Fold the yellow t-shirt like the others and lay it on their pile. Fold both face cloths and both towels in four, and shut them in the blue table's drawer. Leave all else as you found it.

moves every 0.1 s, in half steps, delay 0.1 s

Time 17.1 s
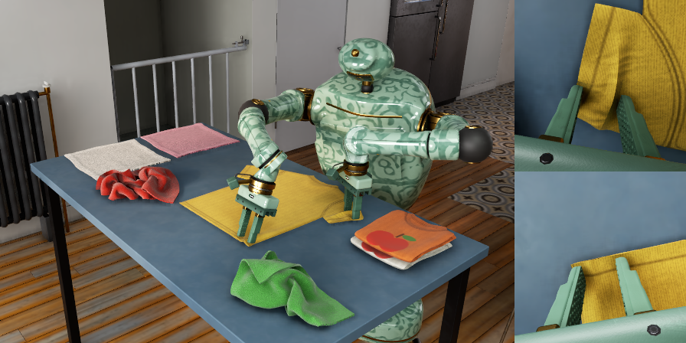C523 R488685573474594477435500576030e492627657 L563686608499600499466500594037e627621578

L500502500500500500503
R499504502503500499493 L499500502500500500490
R499504504 L498500506
R496504505 L497502510
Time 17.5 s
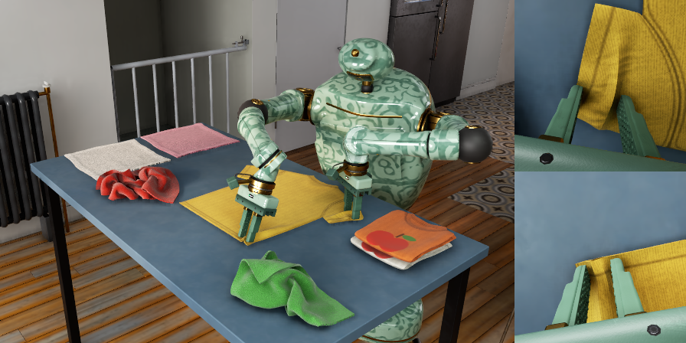C523 R488685573474594478435500576023e492627657 L563686609500600499466500594037e627620578

R496504507
L499500504
hold
hold
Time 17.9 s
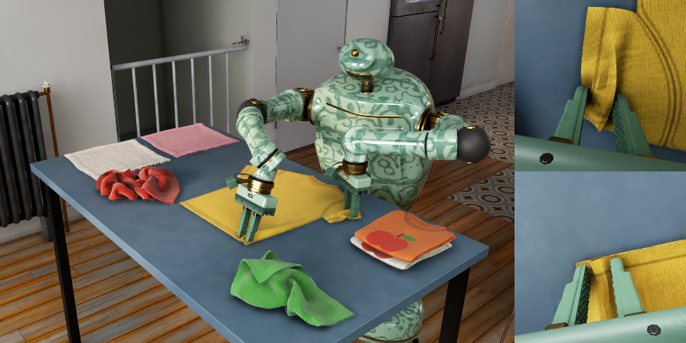C523 R488685574474594478435500576023e491627657 L562686610500600499466500594027e626620579

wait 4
R499504502500502500493 L499500502502500501489
R497504503 L498500508
R496504507 L497502510
L498502508
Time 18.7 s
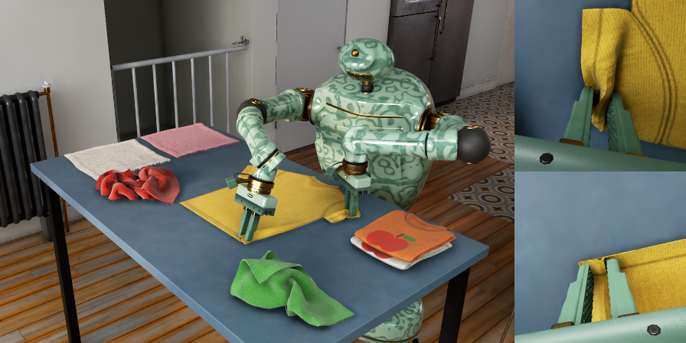C523 R488685574474594478436500577016e491627658 L562686610499600500466500594016e626621578

hold
hold
hold
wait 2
R496504507500500500492 L498500506500500500492
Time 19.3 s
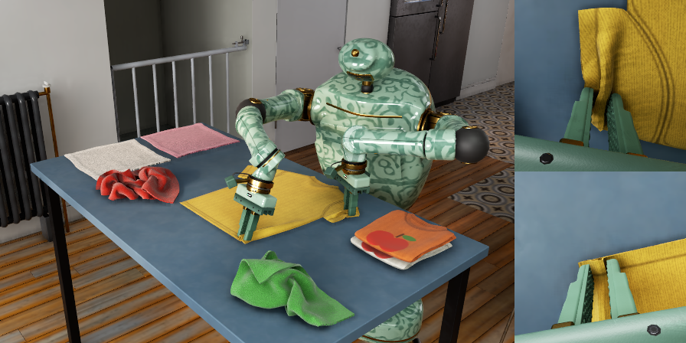C523 R487685575474594478436500577016e490627658 L562686611499600500466500594016e626621579

R493504510500500500492 L496500511500500500492
R493504508502500501495
hold
hold
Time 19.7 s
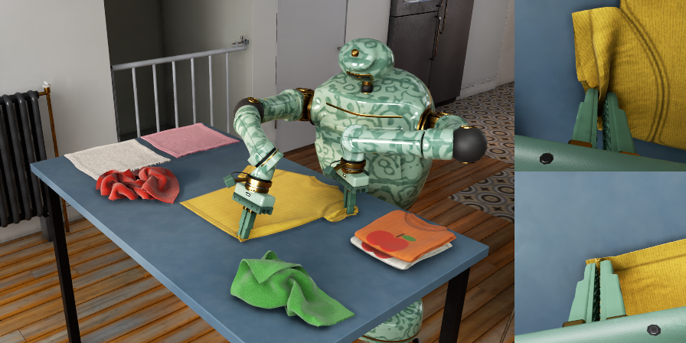C523 R486685576473594478436500577003e489627659 L561686612499600500466500594007e624621579

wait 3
R499498502499500497500 L499492502500498500500
R499492504497500497500 L499482504
R496484507495500496500 L495470509500496500495
R495478509493500496500 L491462514500494500500
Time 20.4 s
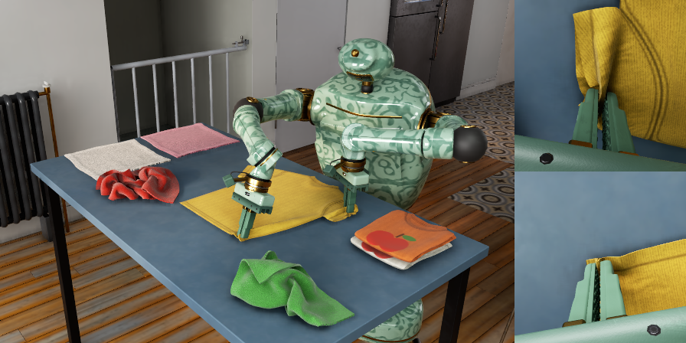C523 R486684576475594477436502577003e487626661 L561684613499600500465500594006e624619579

R494478511494500494500 L488458517500492500500
R492480512494500494500 L486460517500492500500
R492482512492500493500 L484462518500490500500
R493484510492500493500 L484464522501488498500
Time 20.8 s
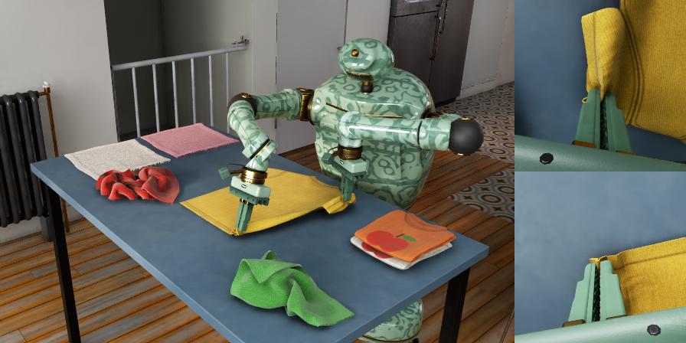C523 R485680578478594473436507576003e483624664 L558676616499600500460500592003e622615581

R493486510492500493500 L482466524501486498500
R492486512492500493500 L482468524500486500500
R492486512492500493500 L479470527500488500500
R492488512492498493500 L478472529500488500500
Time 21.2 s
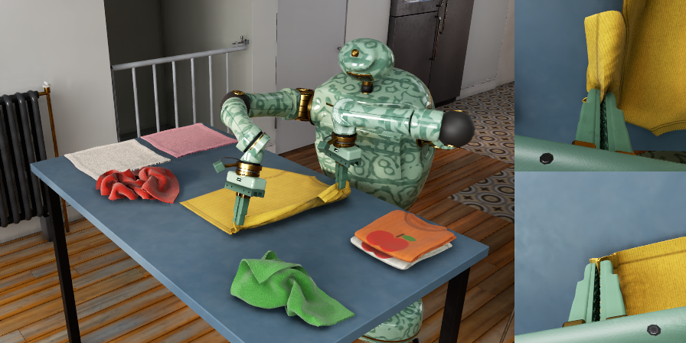C523 R483676581483593466437516576003e477624671 L554668621500600500450500587003e615610584

R492492512492500491500 L476480530500486500500
R490492511490500491500 L474488534499484502500
R492494512490500491500 L474494536500484500500
R492496512490500491500 L472498535500484500500
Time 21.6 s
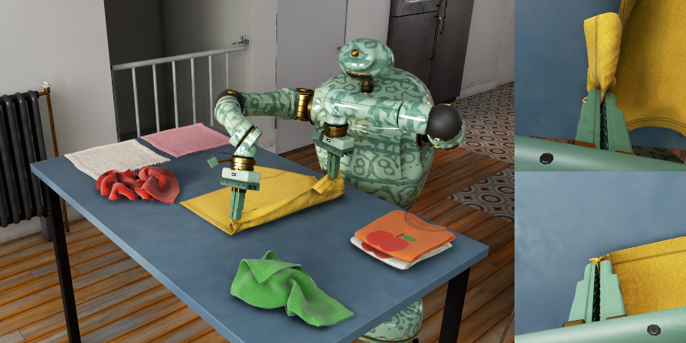C523 R480675583489591460438525574003e472625677 L548664628500600500441500581003e607609587

R493496510490500493500 L472500535500484500500
R493496510490500493500 L472500535502484501500
R493496510490500493500 L472500535502484501500
R495498509490500491500 L474502536500484500500
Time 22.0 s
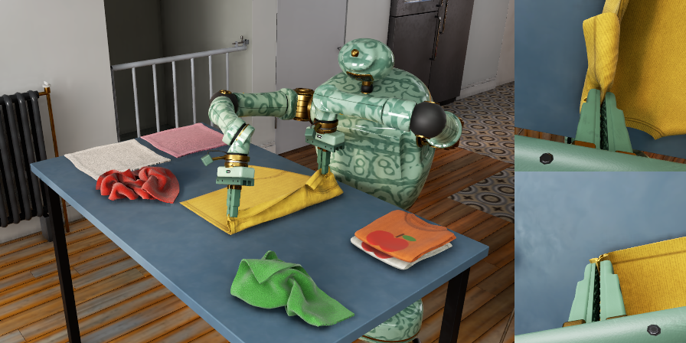C523 R479674585494588453439534572003e468628682 L542664635500600500432500573003e598609592

R496498507490500491500 L474504534498484499500
R496498505490500493500 L472508533498484499500
R499504504492500493500 L475514532497486497500
R499508502492500493500 L478520531496488494500
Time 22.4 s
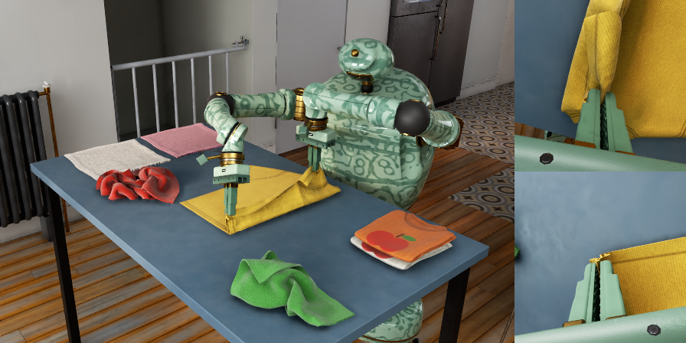C523 R478674586499585447442542569003e465631687 L536666642501600499424502565003e590609597

R501510503492500493500 L479524527496488494500
R501512503492500493500 L481528525497488497500
R502512501492500493500 L483532522496488494500
R503514499492500493500 L485534520494488492500
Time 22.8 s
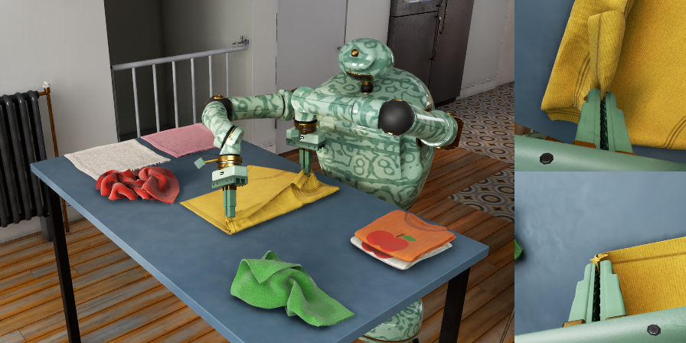C523 R477676586504582443444549567003e463635690 L532672648506600496419507558003e582612603

R503516499492500493500 L486534518494490492500
R505516497492500493500 L489536515494492492500
R506514496493500496500 L493530510496492492500
R506510496495500496500 L498522506496494494500
